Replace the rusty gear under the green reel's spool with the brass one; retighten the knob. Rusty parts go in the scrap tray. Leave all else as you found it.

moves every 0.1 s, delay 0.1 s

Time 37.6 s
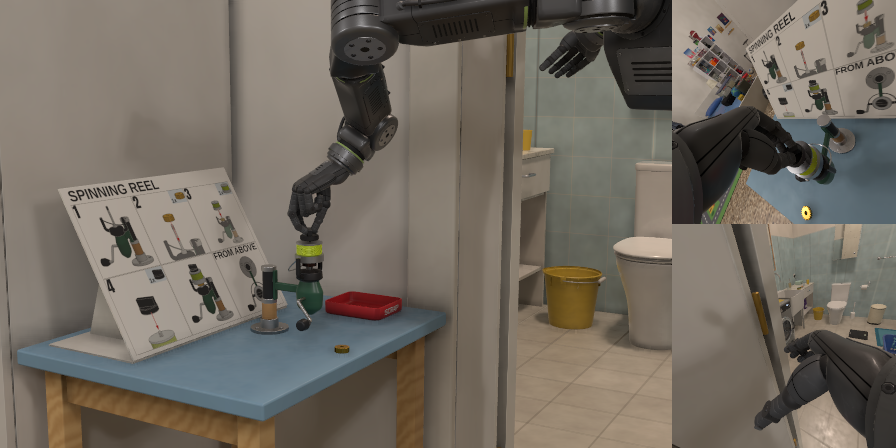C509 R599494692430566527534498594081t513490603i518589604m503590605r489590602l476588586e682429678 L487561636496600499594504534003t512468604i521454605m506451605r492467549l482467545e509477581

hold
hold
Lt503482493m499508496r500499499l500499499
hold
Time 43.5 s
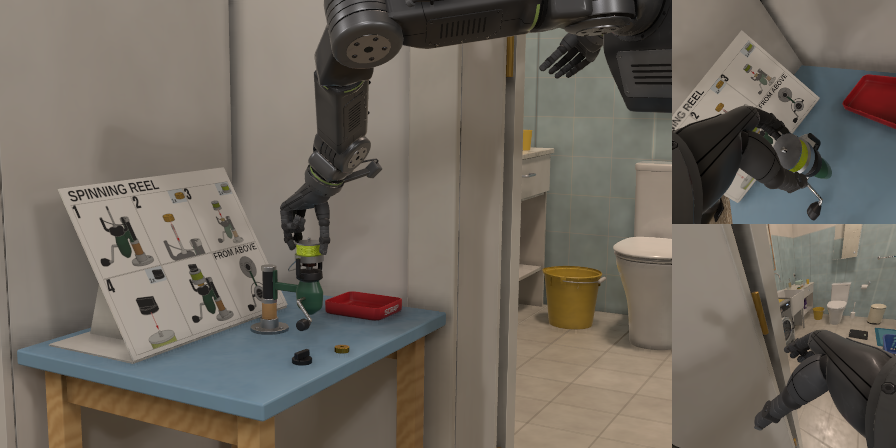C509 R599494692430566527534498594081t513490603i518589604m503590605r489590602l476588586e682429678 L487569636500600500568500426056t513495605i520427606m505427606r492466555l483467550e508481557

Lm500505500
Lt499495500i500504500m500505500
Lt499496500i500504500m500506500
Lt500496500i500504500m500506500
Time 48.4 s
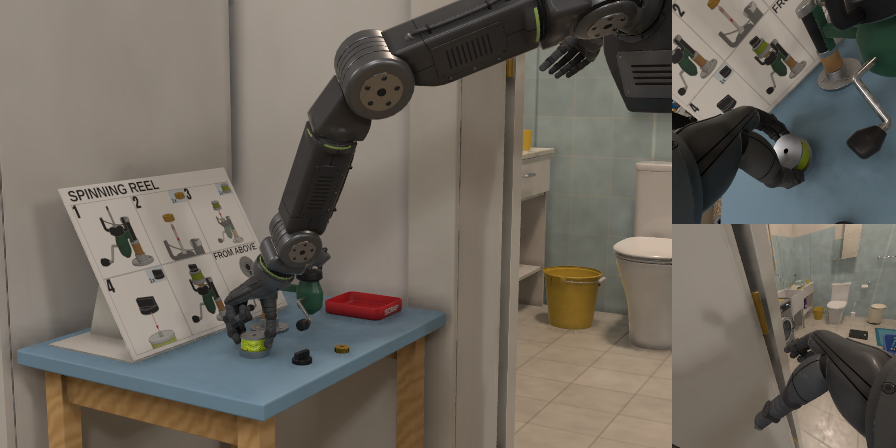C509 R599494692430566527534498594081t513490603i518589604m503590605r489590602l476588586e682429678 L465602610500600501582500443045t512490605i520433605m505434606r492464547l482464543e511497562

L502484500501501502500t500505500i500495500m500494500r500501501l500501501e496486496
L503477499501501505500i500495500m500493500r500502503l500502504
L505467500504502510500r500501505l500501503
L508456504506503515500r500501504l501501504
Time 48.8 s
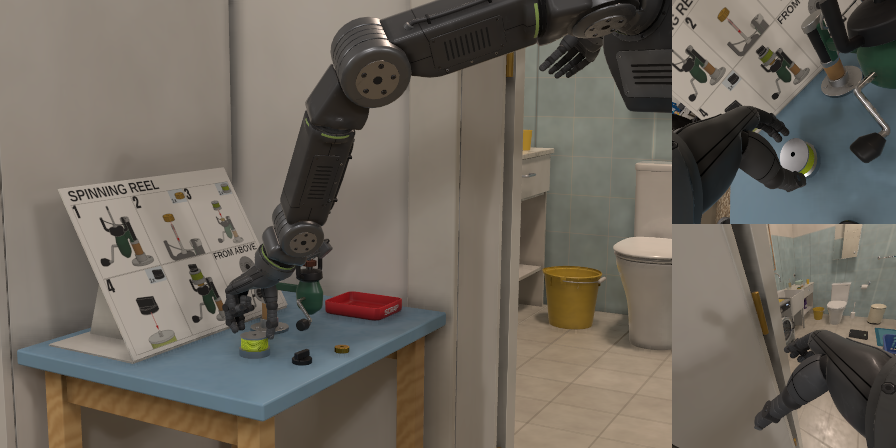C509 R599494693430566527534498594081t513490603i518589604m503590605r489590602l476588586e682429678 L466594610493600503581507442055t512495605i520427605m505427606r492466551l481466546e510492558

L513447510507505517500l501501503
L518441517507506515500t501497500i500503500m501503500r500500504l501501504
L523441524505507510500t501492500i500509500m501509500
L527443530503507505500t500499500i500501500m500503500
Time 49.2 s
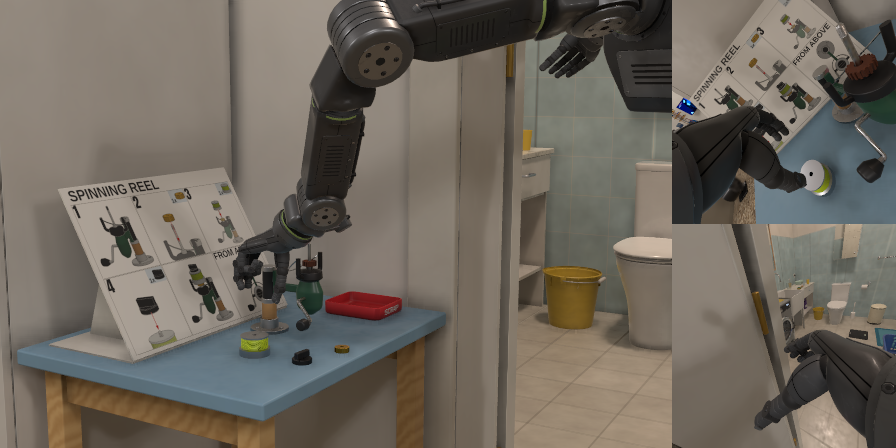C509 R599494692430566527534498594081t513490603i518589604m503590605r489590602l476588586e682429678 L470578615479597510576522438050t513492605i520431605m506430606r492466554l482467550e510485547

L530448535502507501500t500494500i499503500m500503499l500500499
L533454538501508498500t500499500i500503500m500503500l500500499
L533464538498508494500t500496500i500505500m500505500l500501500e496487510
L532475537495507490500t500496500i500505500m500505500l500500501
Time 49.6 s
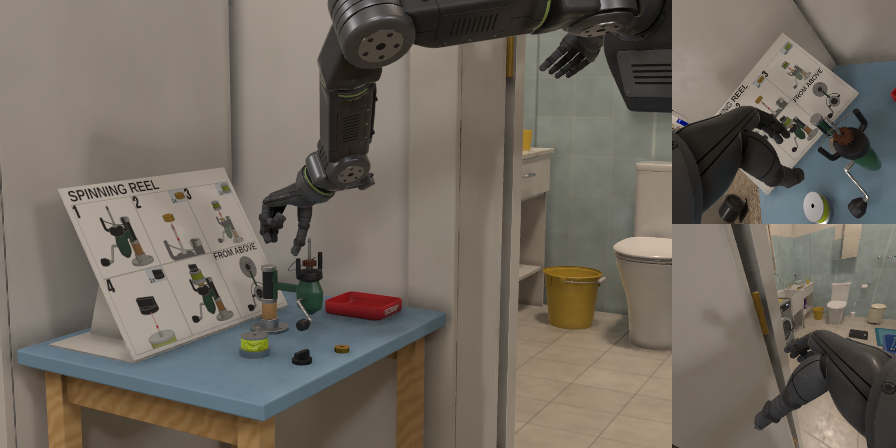C509 R599494692430566527534498594081t513490603i518589604m503590605r489590602l476588586e682429678 L481561628482598512570521432040t513488605i520436605m505435605r492466555l482468550e509480545

L525492531491506485500t500496500
L518507523489505483500t500498500
L510521514491504487500t500493499i500504499m500504499r500500499l500500499
L505529507t500499500i500501500m500501500r500501500l501500500
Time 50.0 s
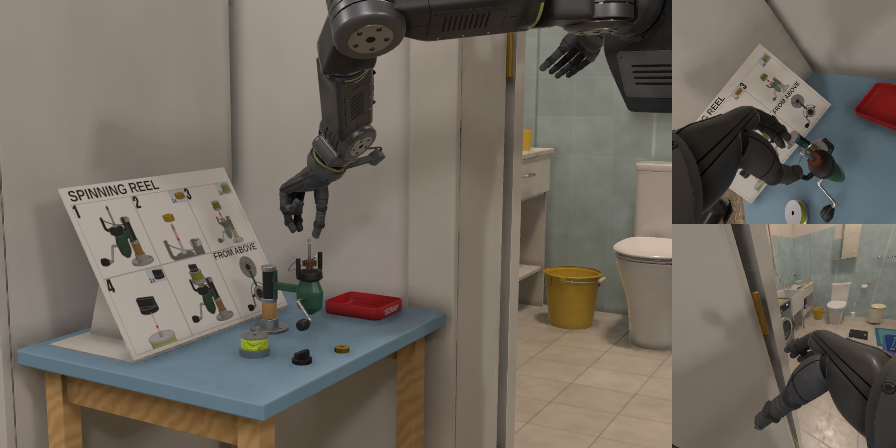C509 R599494693430566527534498594081t513490603i518589604m503590605r489590602l476588586e682429678 L487564635499600502568502427031t513483604i520440605m505439605r492466555l482467550e508478554

L503531502t500499500i500499500m500499500
L502528500499500499500t500499500i500501500m500502500r500500501
L502521499t500495500i500505500m500504500
L502514499i500505500
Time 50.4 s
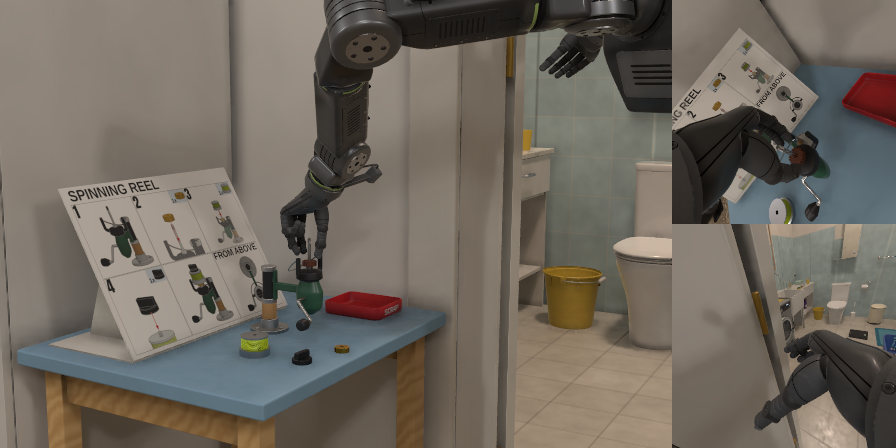C509 R599494692430566527534498594081t513490603i518589604m503590605r489590602l476588586e682429678 L487573636500600500568500426028t513481604i520441605m505441605r492466556l483467550e508482559

L501508499t500496500i500504500m500504500
L501503500t500496500i500504500m500504500
Lt500496500m500504500
Lt500498500i500501500m499500500
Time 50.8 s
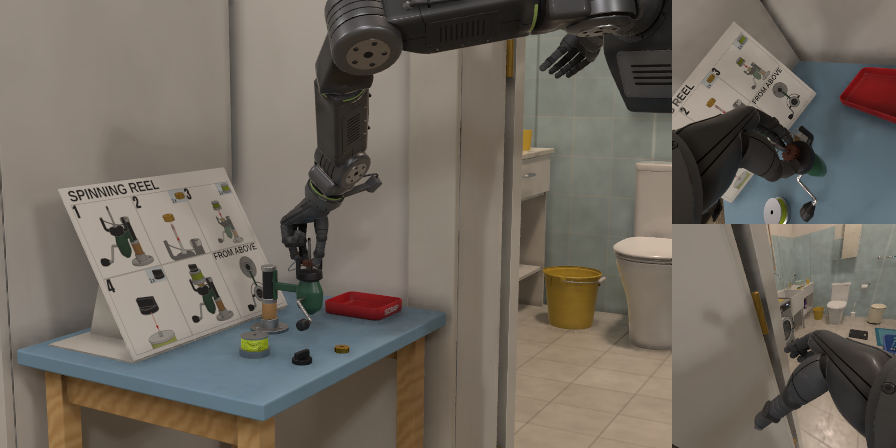C509 R599494692430566527534498594081t513490603i518589604m503590605r489590602l476588586e682429678 L487575636500600500568500427019t513477605i520445605m505445605r492466556l483467550e508483560

Lt501494498i499502499m500501499r500500498l500500498
Lt501489496i499504498m500503498
Li499505499r500500497l500500498
Lt501489497i499507498m500505498l501500498
Lm500505499r500500498
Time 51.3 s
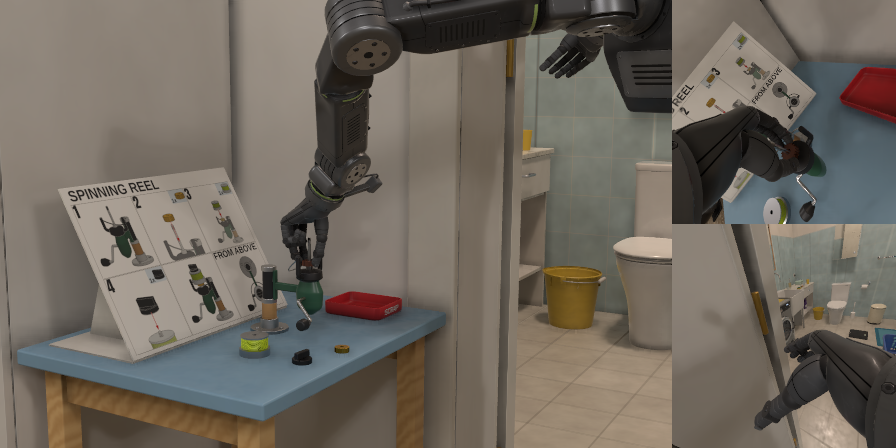C509 R599494692430566527534498594081t513490603i518589604m503590605r489590602l476588586e682429678 L487575636500600500568500427017t513475604i520445605m505446604r492466553l482467548e508483560

Lr500500498l500500498
Lr500500498l500500498
Lt501488497r500500498l500500498
Lr500500498l500500498
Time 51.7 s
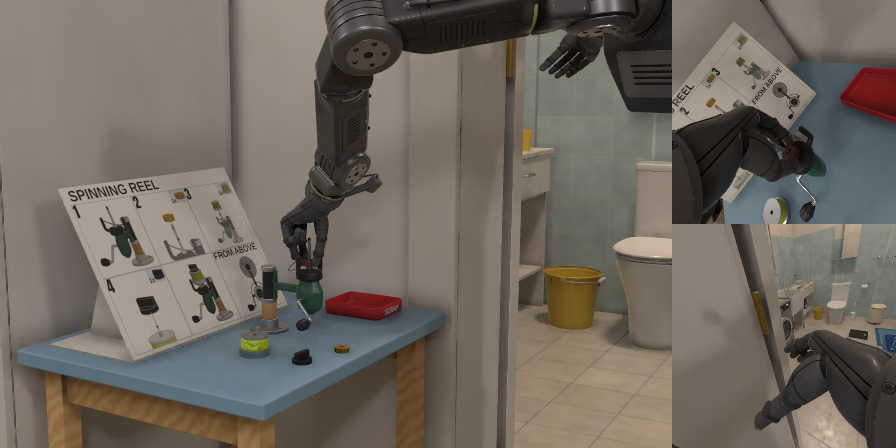C509 R599494692430566527534498594081t513490603i518589604m503590605r489590602l476588586e682429678 L487575636500600500568500427017t513476604i520446605m505446605r492467551l482467546e508483560

Lr500500498
L501497499
L501494499
L501488499r500499499l500499499
L502482499
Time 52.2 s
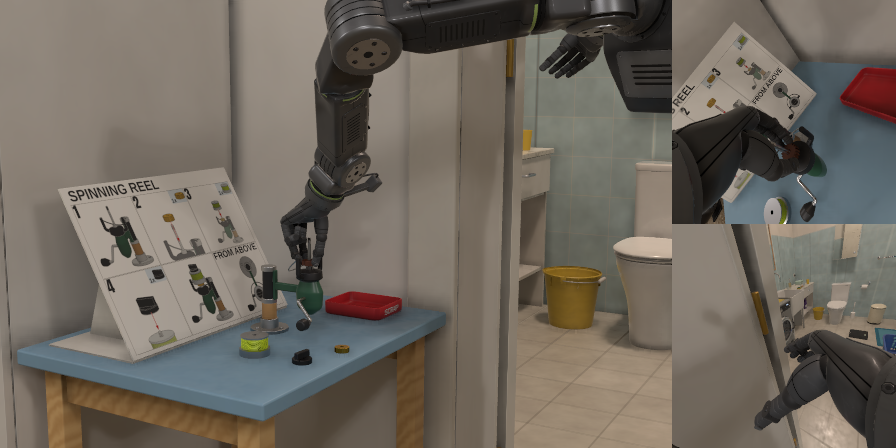C509 R599494692430566527534498594081t513490603i518589604m503590605r489590602l476588586e682429678 L487574636500600500568500427017t513476604i520446605m505446605r492467549l482467544e508482559

L501475500e499487492
L502470500e499484491
L503469501502500503500r499499499l500499499
L507474504506501508500
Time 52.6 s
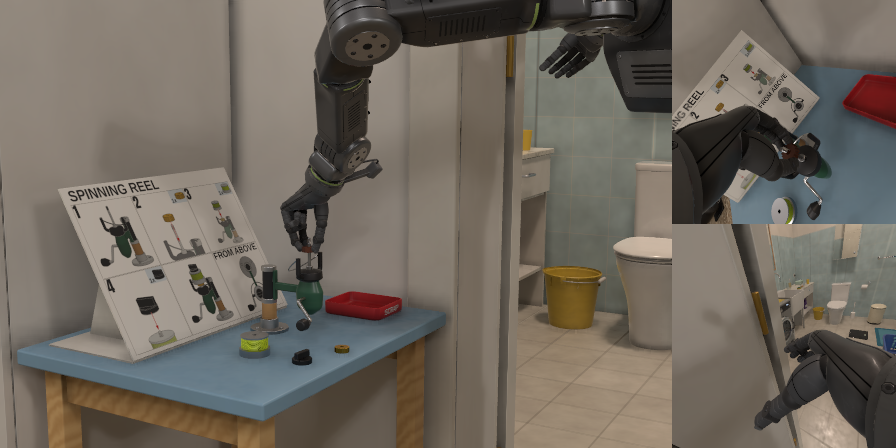C509 R599494692430566527534498594081t513490603i518589604m503590605r489590602l476588586e682429678 L487565636499600501568501427017t513475604i520446605m505446605r492466548l482466543e507478556

L513485511511502513500
L521497521515503516500
L529508532516504514500
L535518540515505511500
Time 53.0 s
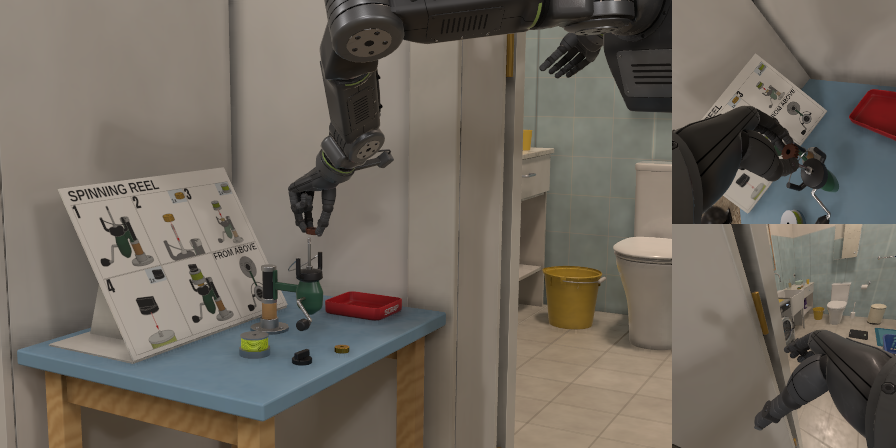C509 R599494692430566527534498594081t513490603i518589604m503590605r489590602l476588586e682429678 L491562640486598512565518426017t513475604i520446605m505446605r491465547l482465543e508482556

L538526545512506507500e505530543
L538531546508506503500e508530548
L538534545505507501500e512531551
L536537544503506500500e516532549
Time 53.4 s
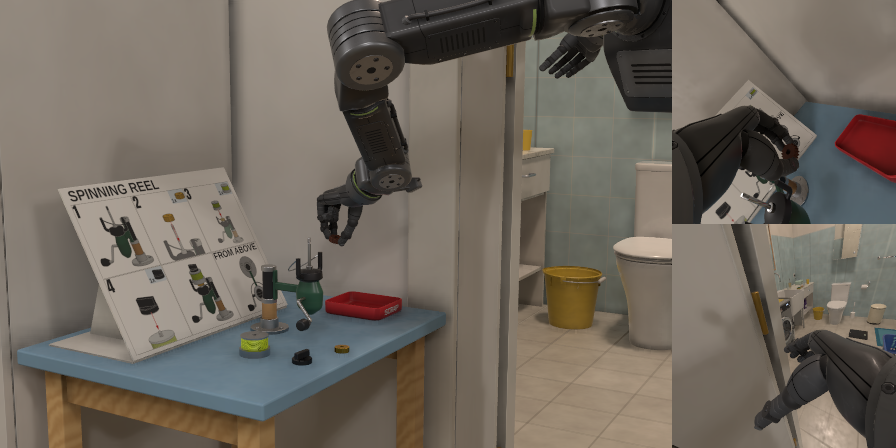C509 R599494693430566527534498594081t513490603i518589604m503590605r489590602l476588586e682429678 L503572657480595526558532425017t513475604i520446605m505446605r491465547l482465543e510492570

L533540540502506500500e520533547
L529542535501506500500
L523539527500505501500
L516533517500504501500
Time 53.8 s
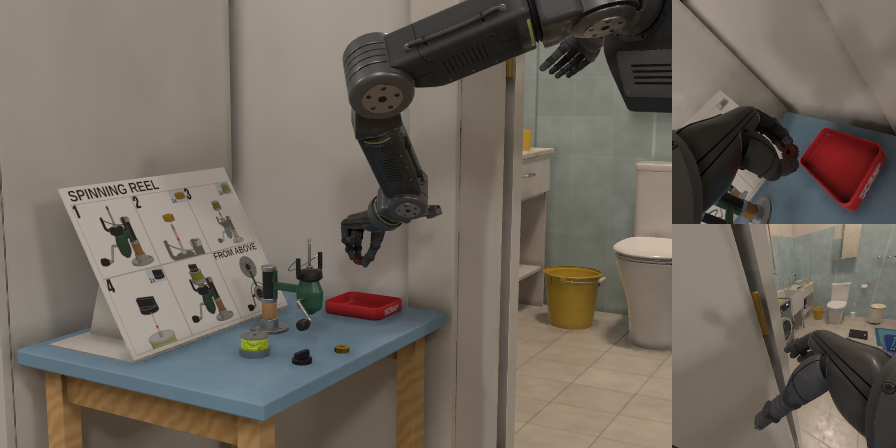C509 R599494693430566527534498594081t513490603i518589604m503590605r489590602l476588586e682429678 L513585669482594528553533422017t513475604i520446605m505446605r491465547l482465543e517502584

L509523508501503501500
L504513502
L502505500
hold
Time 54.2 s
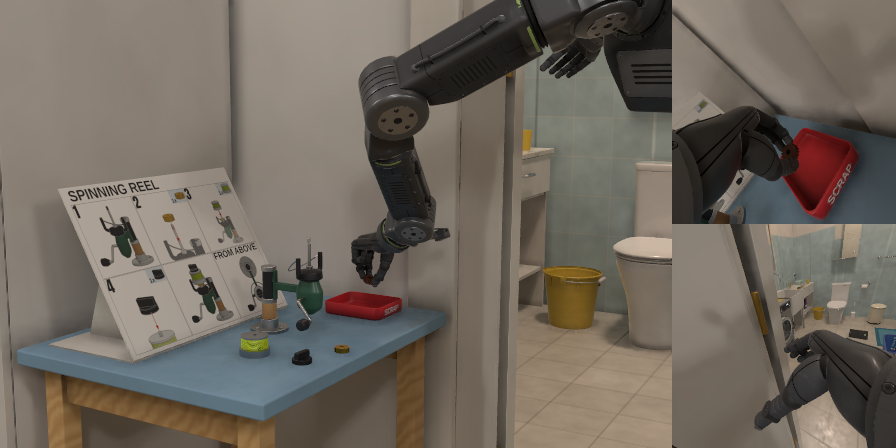C509 R599494693430566527534498594081t513490603i518589604m503590605r489590602l476588586e682429678 L515591672482594529550534421017t513475604i520446605m505446605r491465547l482465543e520507586

hold
L496504505496500498500
L492509510492500496500
L491517512490500495500
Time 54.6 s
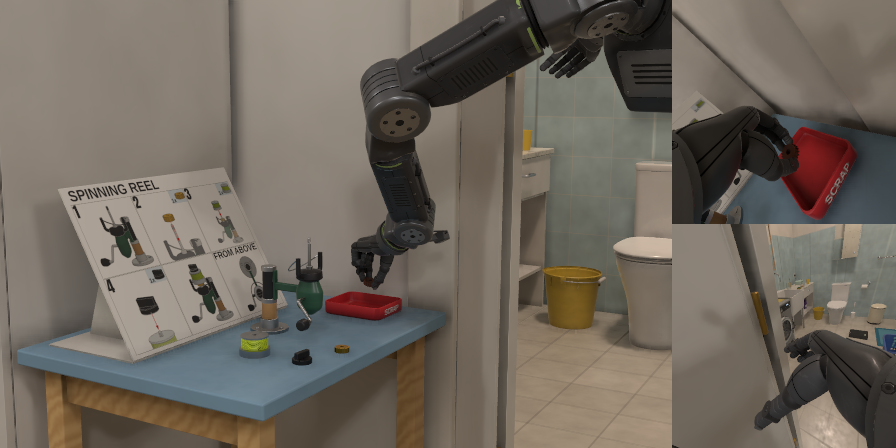C509 R599494692430566527534498594081t513490603i518589604m503590605r489590602l476588586e682429678 L514593673484595526551531420017t513475604i520446605m505446605r491465547l482465543e521507588

L493523510490500495500
L497524505e516509522
L499522502
L500516500m499505498r500499500
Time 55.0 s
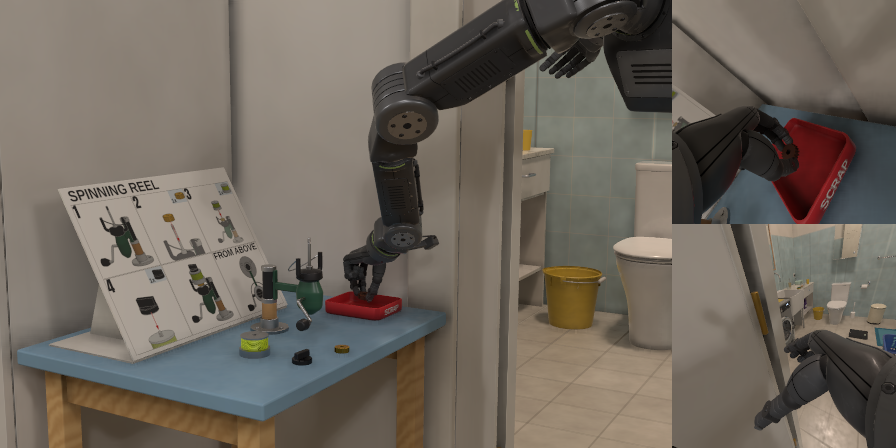C509 R599494693430566527534498594081t513490603i518589604m503590605r489590602l476588586e682429678 L512601675488598518552521417017t513475604i520446605m505446605r491465547l482465543e525509595

L500511499499499500500
L501506499
hold
hold
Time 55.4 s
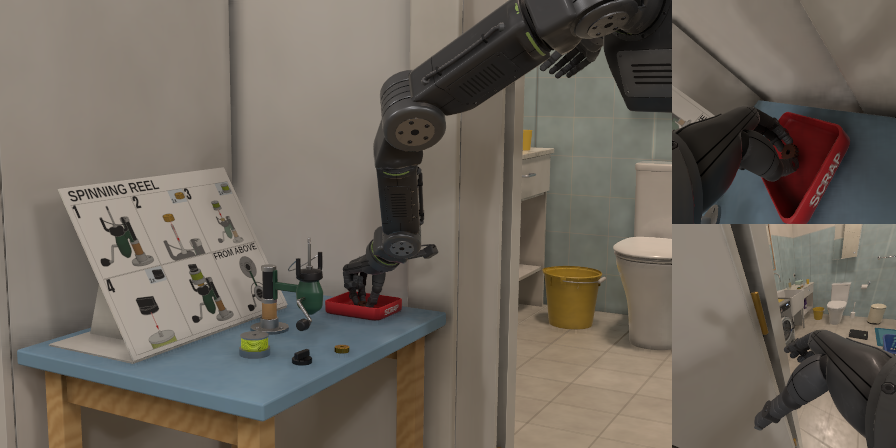C509 R599494693430566527534498594081t513490603i518589604m503590605r489590602l476588586e682429678 L512604675489598517553520417017t513475604i520446605m504446605r491464547l482465543e527511596

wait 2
L500498499t501494499i500503499m500503499
Lt500501500i500501500m500501500
L500497499i500499500m500499500
L501497499t500501500i500498500m500498500
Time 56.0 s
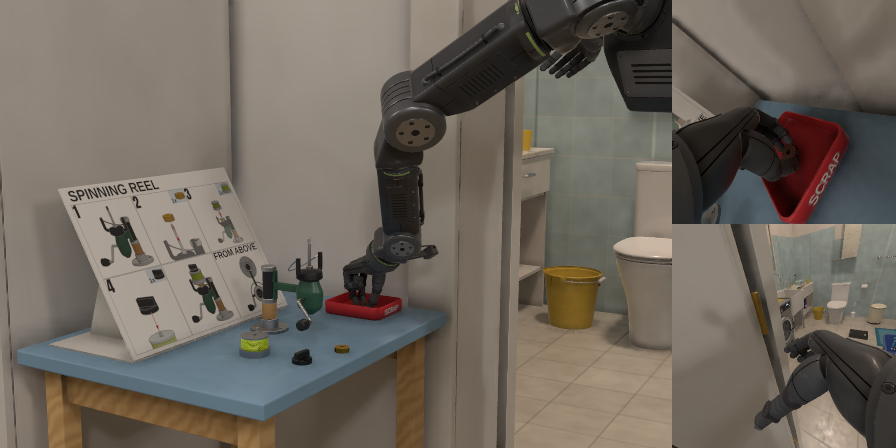C509 R599494693430566527534498594081t513490603i518589604m503590605r489590602l476588586e682429678 L512604675488598517553520417019t513478604i520445605m504446605r491464547l482465543e527511596

L501494499t500501500i500497500m500497500
L501491499t500502500i500497500m500497500
L500485499t500504500i500496500m500496500r500500501l500500501
L500480499t500503500i500498500l500501503
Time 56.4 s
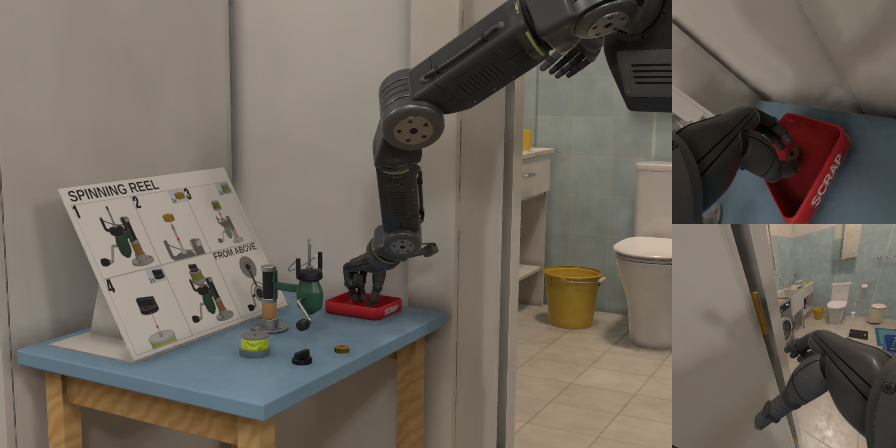C509 R599494693430566527534498594081t513490603i518589604m503590605r489590602l476588586e682429678 L512602675488598517553521417024t513479604i520442605m504443605r491464547l482465543e526509596

L500478495503500502500t500506500i500495500m501494500r500502505l501502505
L500479488505499503500r500501503l500501503
L499483475507497505500r500502504
L498488461507495506500r500501503l500500501e484497466
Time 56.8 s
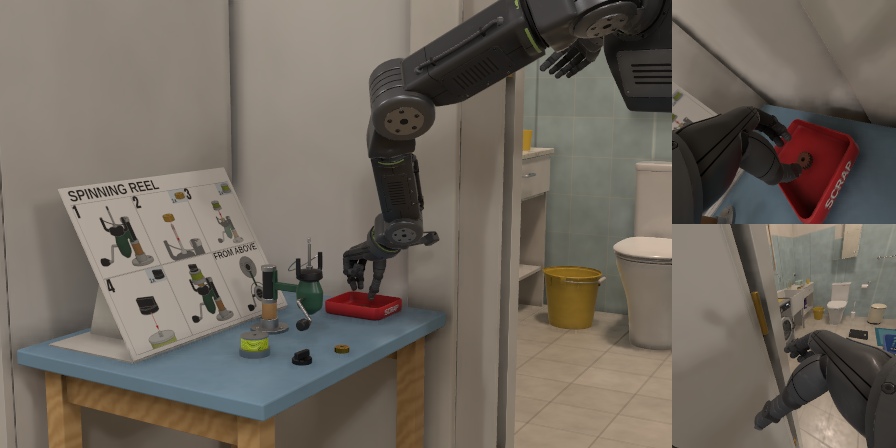C509 R599494693429566527534498594081t513490603i518589604m503590605r489590602l476588586e682429678 L512595673486597520553524419035t512484604i520437605m505437605r491466551l482467547e521506590

L496492448506494506500e484497460
L495496439504493505500r500500502l501500501e485496457
L494498435502492504500l501500501e487495456
L494500433500492502500r500500501l500500501e489493457
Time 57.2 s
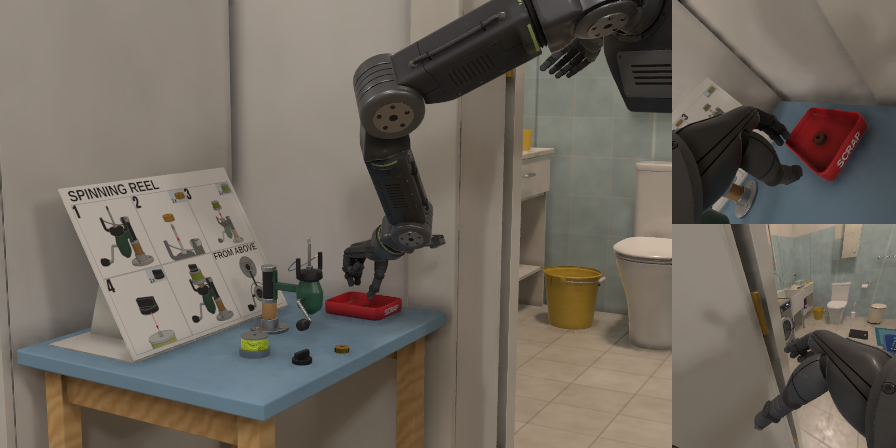C509 R599494692429566527534498594081t513490603i518589604m503590605r489590602l476588586e682429678 L510593657478595524556533424036t512485604i520436605m505436605r492467554l482467548e516505576

L494501432498492501500r500500501l500500501
L494502432498492500500l500500501
L494503432498492500500
L494504433498492500500l501500501
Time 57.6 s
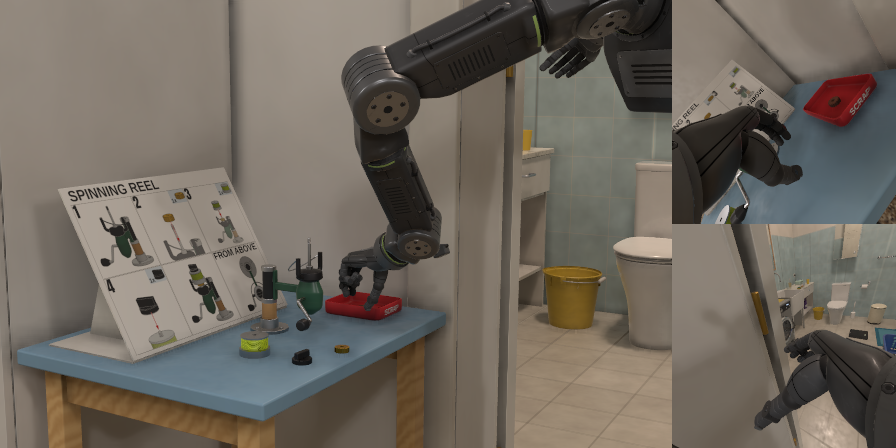C509 R599494692430566527534498594081t513490603i518589604m503590605r489590602l476588586e682429678 L508593635475595521563532429036t512485604i520436605m505436605r492467555l482467549e513502562

L494504437499492501500e498491467
L495503443500493502500
L497503454501494502500
L498502467501495502500
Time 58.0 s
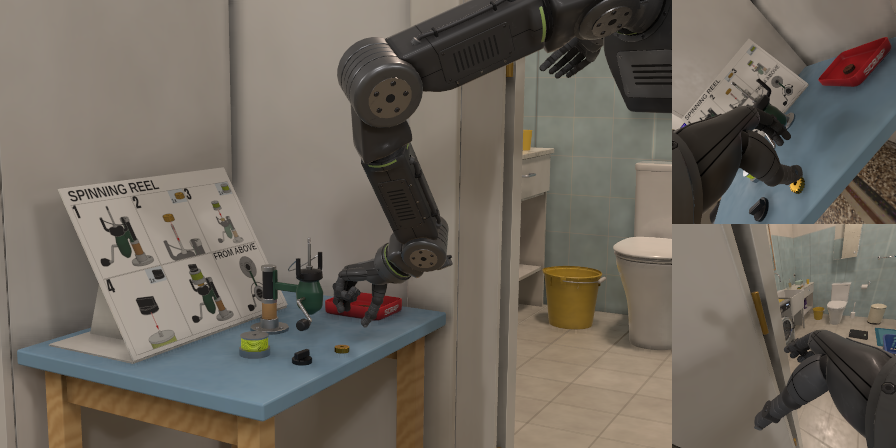C509 R599494692430566527534498594081t513490603i518589604m503590605r489590602l476588586e682429678 L505594615472594518568533434036t512485604i520436605m505436605r492467555l482467550e513500552

L500501480
L500500491500498501500
hold
hold
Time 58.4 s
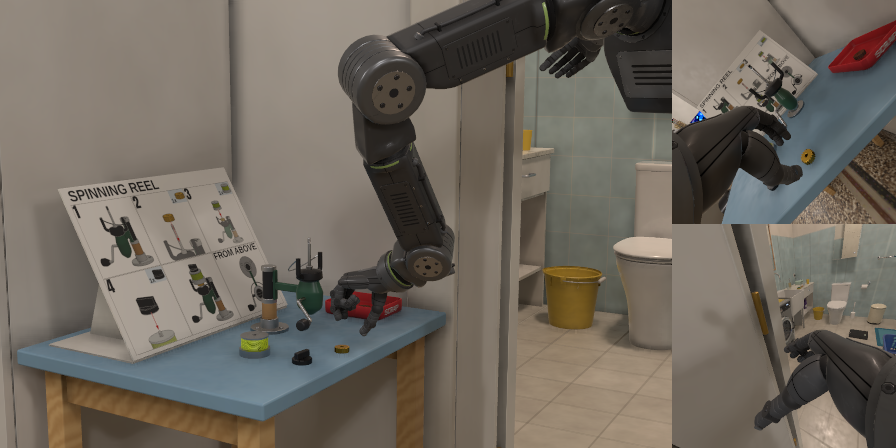C509 R599494692430566527534498594081t513490603i518589604m503590605r489590602l476588586e682429678 L505595609471594518570534437036t512485604i520436605m505436605r492467555l482467550e513500549

hold
L497502503496500494500t500498500i500501500
L493506507492500488500t501493499i500503500m500503500r500499499l500500499
L488512511490500483500t500498500i500501500m500500501r500499500l500500501
L488518512489500481500t500495500i500502500m500503500r500500499l500500499
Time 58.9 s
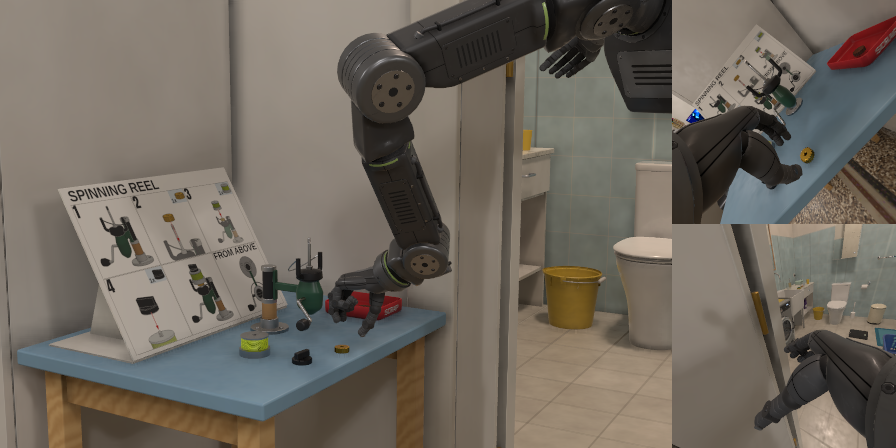C509 R599494692430566527534498594081t513490603i518589604m503590605r489590602l476588586e682429678 L504596610478597513572525436031t513482604i520438605m505437605r492466555l482467549e512498550

L490521511490500482500t500503500i500499500m500500501r500500501l500500501
L493520508491500484500t500499500i500502500m500503500
L497515504494499490500t500497500i500504500m500505500
L500511501m500506499
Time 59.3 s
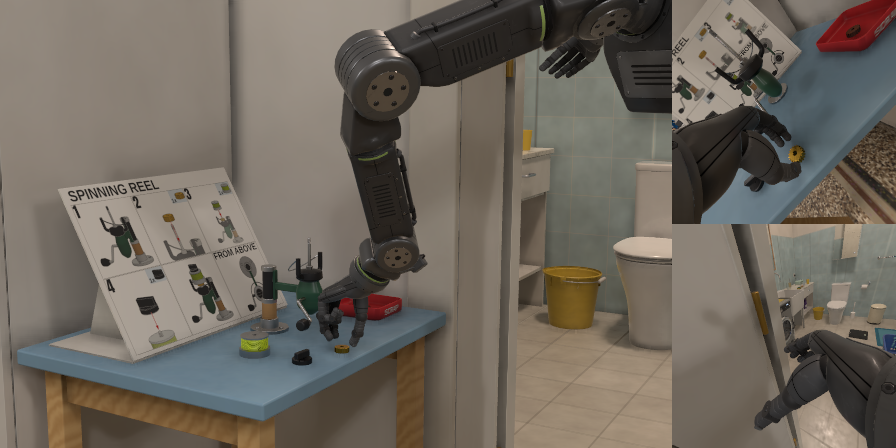C509 R599494693430566527534498594081t513490603i518589604m503590605r489590602l476588586e682429678 L501604613497600502575503434030t513481604i520439605m505439606r492466556l482467550e512498555

Li500504500m500506499
Lt500497500i500504500m500505500
L501500499500500500500t500497500i500504500
Lt500499500i500504500m500499500
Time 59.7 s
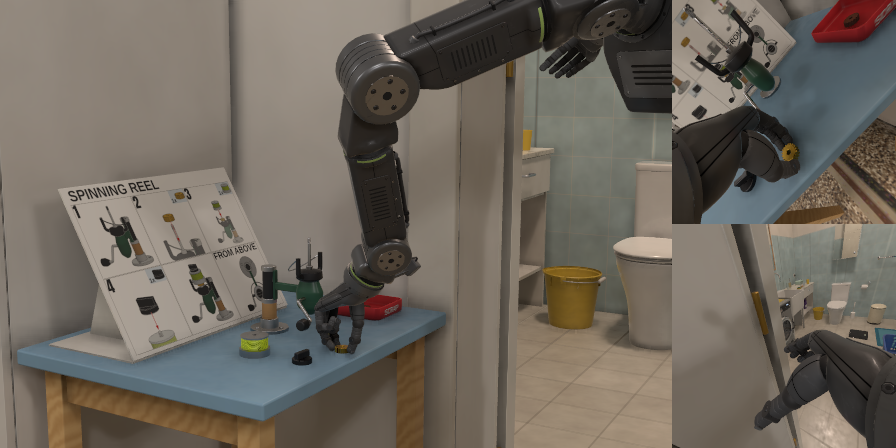C509 R599494692430566527534498594081t513490603i518589604m503590605r489590602l476588586e682429678 L501606613500600500576500435020t513478604i520444605m505446605r492466556l482467550e512499556

Lt500501500i500501500m500501500
Lt500496499i500501499m500503499r500500499l500500499
Lt500490498i499503499m500505499r500500497l500500498
Lt501487497i499505499m500506498l501500498
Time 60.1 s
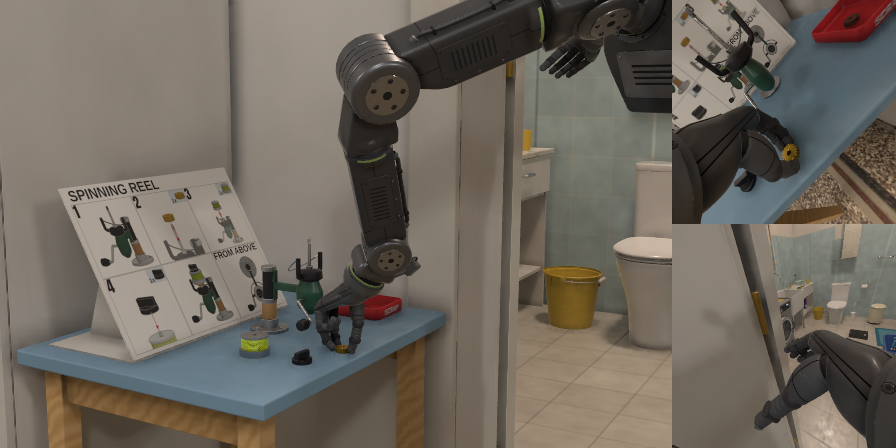C509 R599494692430566527534498594081t513490603i518589604m503590605r489590602l476588586e682429678 L501606613500600500576500435019t513478604i520445605m505446605r492466555l482467550e512499556

Ll501500498
Li499506499m500506498r500500498l501500498
Lr500500498
Lr500500498l500500498
Lr500500498l500500498
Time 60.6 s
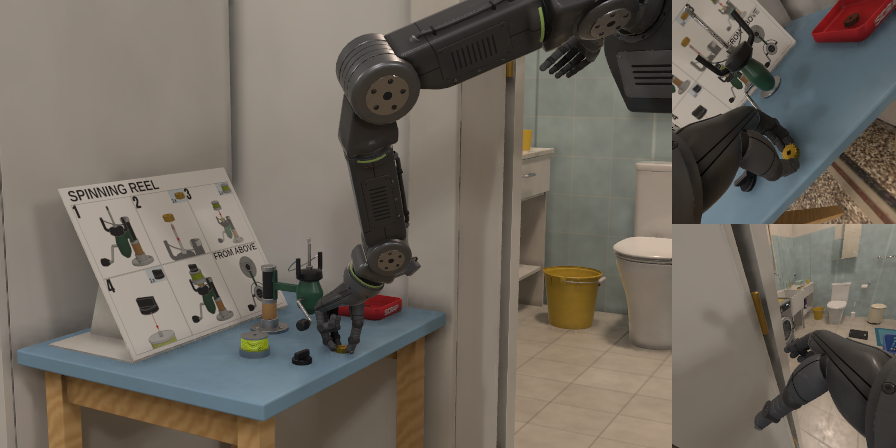C509 R599494692430566527534498594081t513490603i518589604m503590605r489590602l476588586e682429678 L501606613500600500576500435017t513476604i520446605m506447605r492466551l482467546e512499556

hold
L501498500r500500498l500500498e499497504
L501495500
L501488500501501502500
L501478499504501506500r500499498l500499499
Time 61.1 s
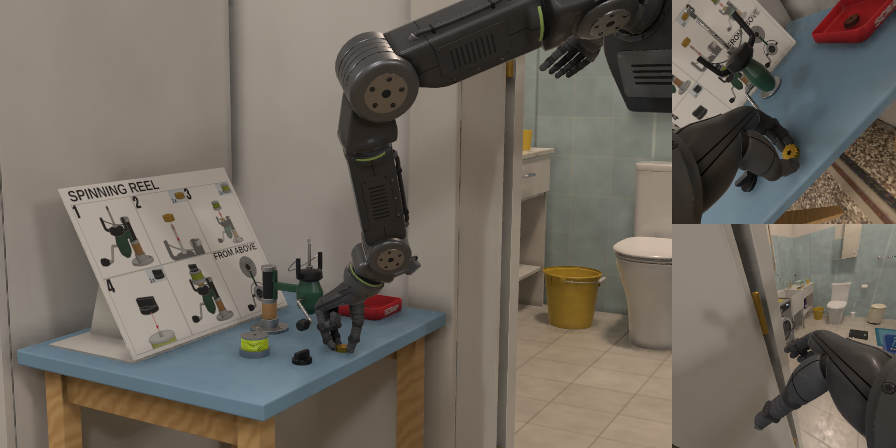C509 R599494693430566527534498594081t513490603i518589604m503590605r489590602l476588586e682429678 L501604613499600500575501434017t513476604i520446606m506447605r492466549l482467544e512498556

L502465499506501511500
L502452500508502513500
L501441503508502513500
L499434506507503510500
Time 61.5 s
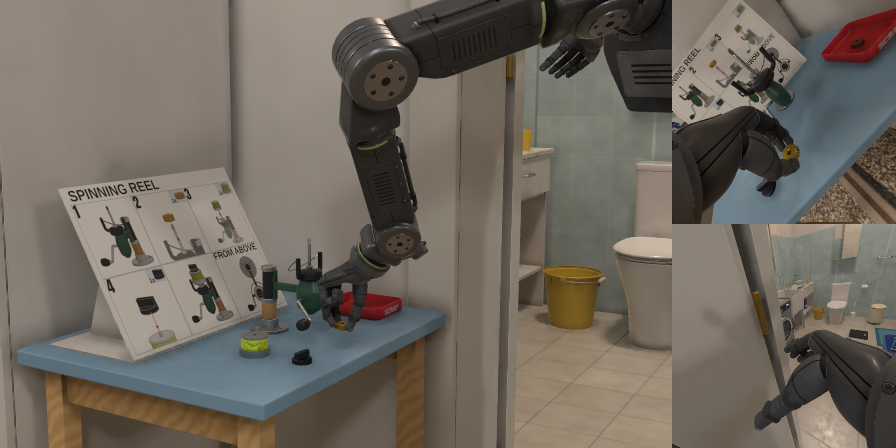C509 R599494692430566527534498594081t513490603i518589604m503590605r489590602l476588586e682429678 L501591613487599507573514434017t513476604i520446606m506447605r492465547l482466543e511492548

L495432511504503507500r499499499l500499499
L492432516502504504500
L487437523
L483445530501504500500
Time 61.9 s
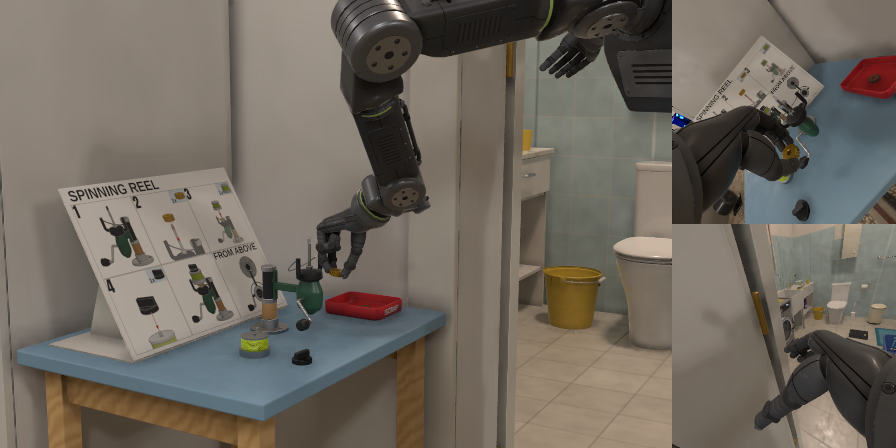C509 R599494692430566527534498594081t513490603i518589604m503590605r489590602l476588586e682429678 L498570618481598511570521432017t513476604i520446606m506447605r491465547l482465542e511483540

L478460537499503497500e495488511
L475477541496503493500e492493526
L476491540493503489500e491496535
L480500533490503486500e492496537
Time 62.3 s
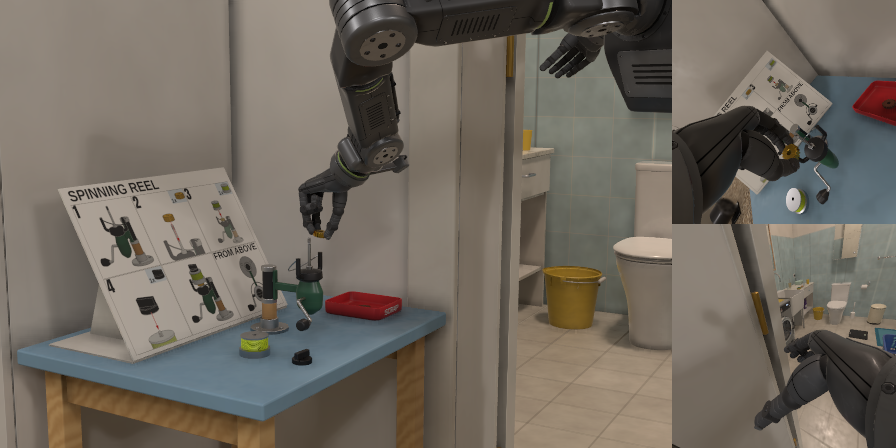C509 R599494692430566527534498594081t513490603i518589604m503590605r489590602l476588586e682429678 L490560630488599508569514429017t513476604i520446606m506447605r491465547l482465542e509480545

L487502523491502487500
hold
hold
hold
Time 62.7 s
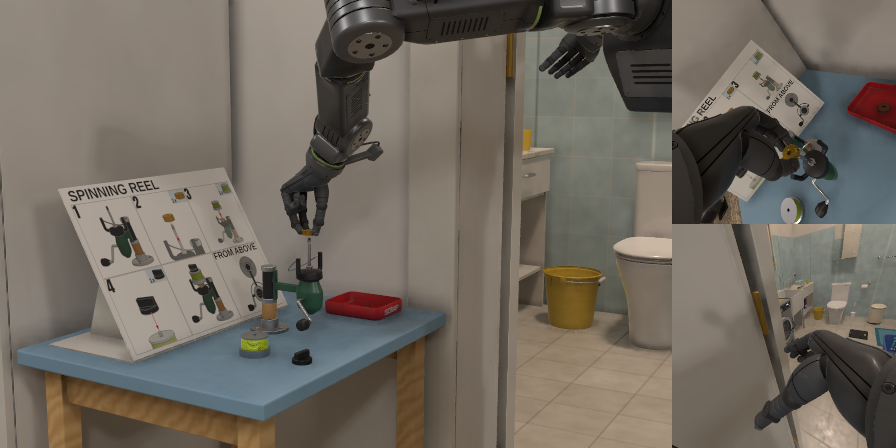C509 R599494693430566527534498594081t513490603i518589604m503590605r489590602l476588586e682429678 L487561636500600500568500427017t513476604i520446606m506447605r491465547l482465542e508479553

L501499500
hold
hold
L501500500
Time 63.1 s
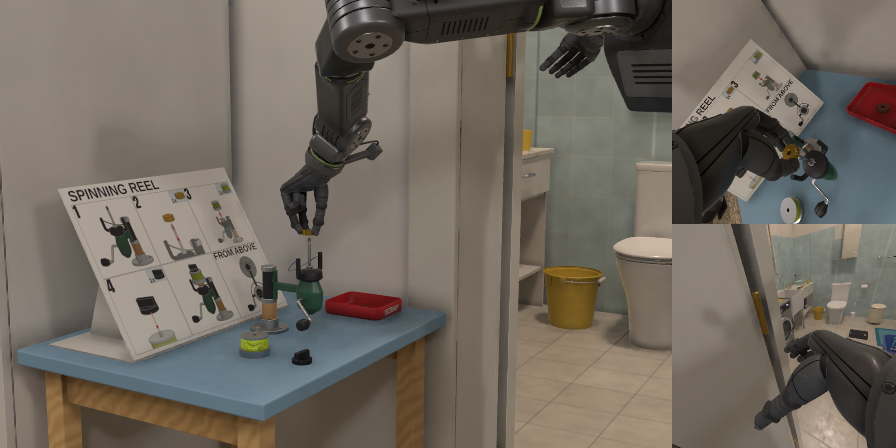C509 R599494692430566527534498594081t513490603i518589604m503590605r489590602l476588586e682429678 L487561636500600500568500427017t513476604i520446606m506447605r491465547l482465542e508479553

L501501500
L502503499
L502504499
L502505499
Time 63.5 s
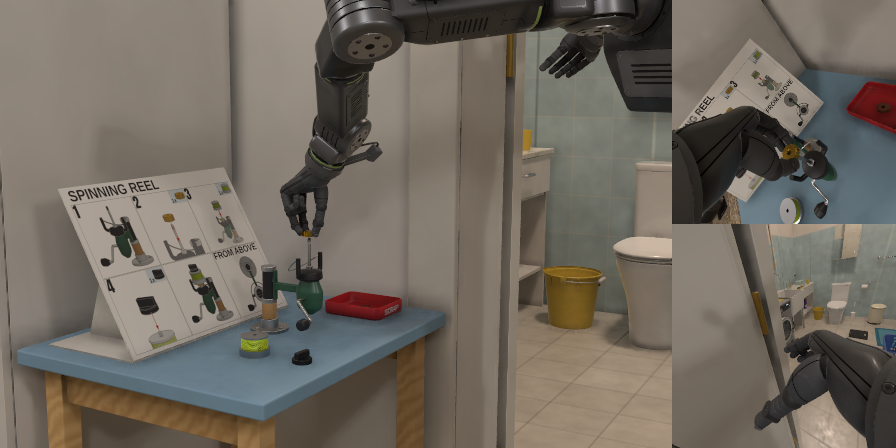C509 R599494692430566527534498594081t513490603i518589604m503590605r489590602l476588586e682429678 L487562636500600500568500427017t513476604i520446606m506447605r491465547l482465542e508480553

L501505500
hold
L501501500
hold
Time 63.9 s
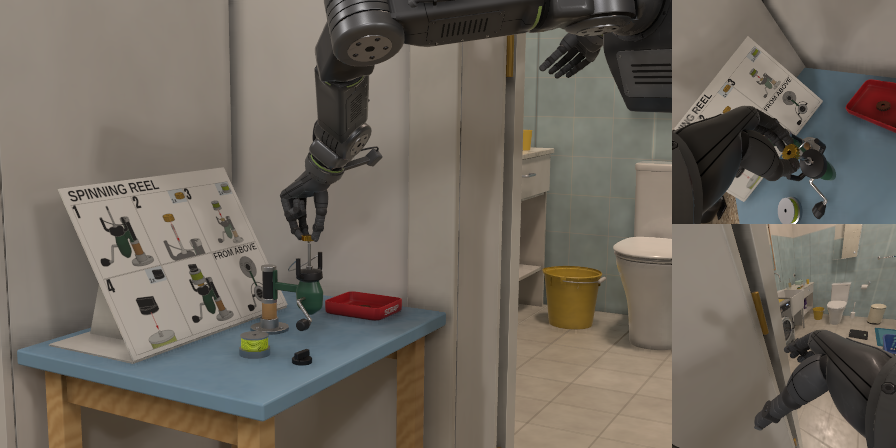C509 R599494692430566527534498594081t513490603i518589604m503590605r489590602l476588586e682429678 L487564636500600500568500427017t513476604i520446606m506447605r491465547l482465542e508480554

hold
L502504499
L502509499
L501514500
L501518500
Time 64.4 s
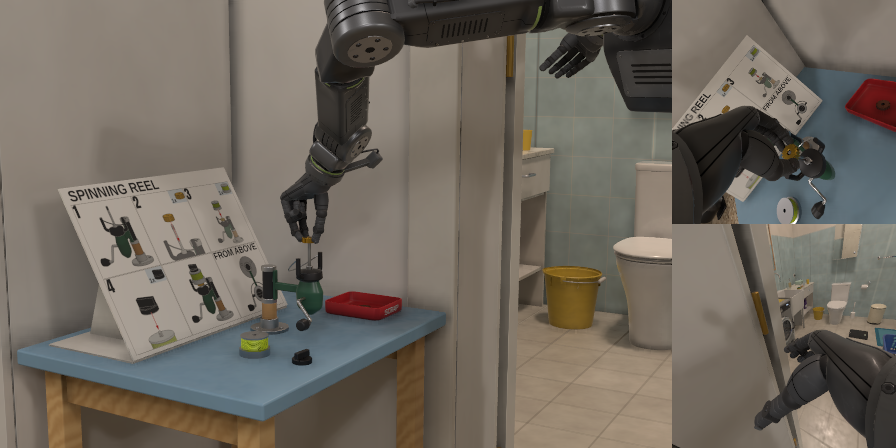C509 R599494692430566527534498594081t513490603i518589604m503590605r489590602l476588586e682429678 L487566636500600500568500427017t513476604i520446606m506447605r491465547l482465542e508482555

L501520499
L502519499
L501516499
L501511499
